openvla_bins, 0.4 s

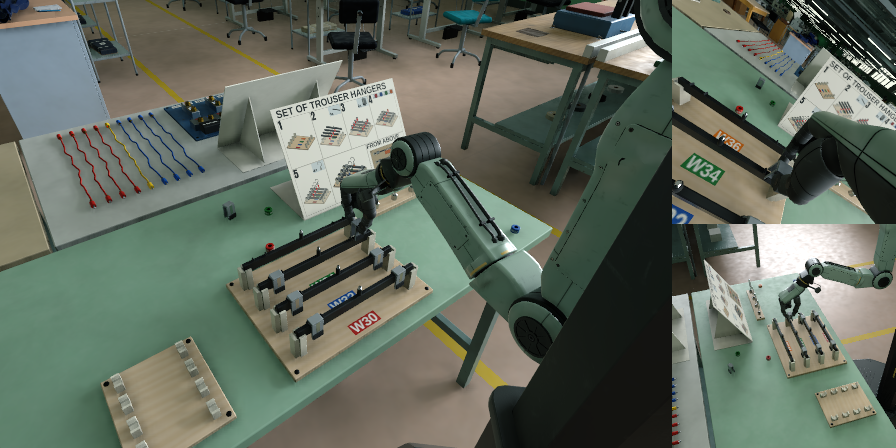R 48 -2 934, -2 77 63, -57 -53 63, 5, tips 19 39 148, 21 71 150, 8 54 76, -14 51 67. Base. Camera 709, 2 -77 -63

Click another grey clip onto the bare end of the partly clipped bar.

126 147 144 128 126 126 0 128 128 128 128 128 128 128 128 128 128 128 128 128 128 128
